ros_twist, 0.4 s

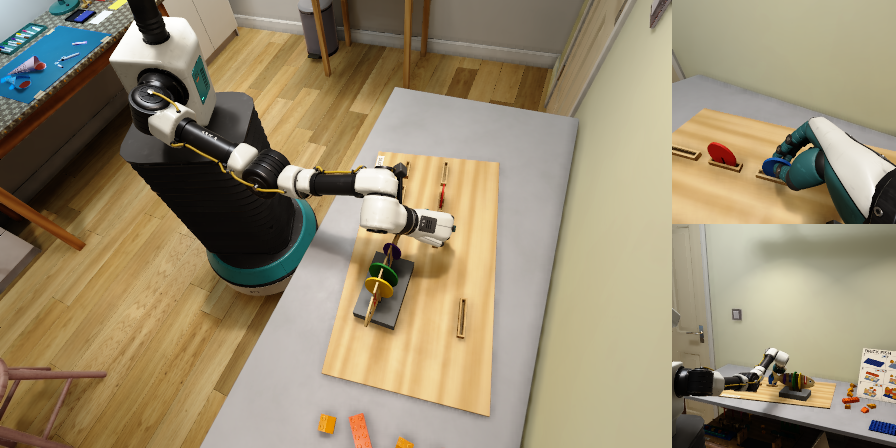R 755 -383 90, 18 47 -86, 96 -27 6, 0, tips 15 36 124, 24 50 125, 6 52 125, -9 40 61, -21 40 55. Base. Camera 641 -863 864, -15 52 -84, 99 7 -14

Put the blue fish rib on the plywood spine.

twist: {linear: {x: -0.002, y: -0.001, z: 0.085}, angular: {x: 0.00, y: 0.01, z: -0.02}}
gripper: {position: 0.000}
thumb: {thumb_x: 0.003, thumb_y: 0.022, thumb_z: -0.009}
index: {index_x: -0.003, index_y: -0.013, index_z: -0.005}
middle: {middle_x: 0.001, middle_y: -0.009, middle_z: -0.006}
ring: {ring_x: 0.000, ring_y: 0.002, ring_z: -0.010}
little: {little_x: -0.002, little_y: -0.001, little_z: -0.005}
cmd_vel: {linear: {x: 0.000, y: 0.000}, angular: {z: 0.000}}
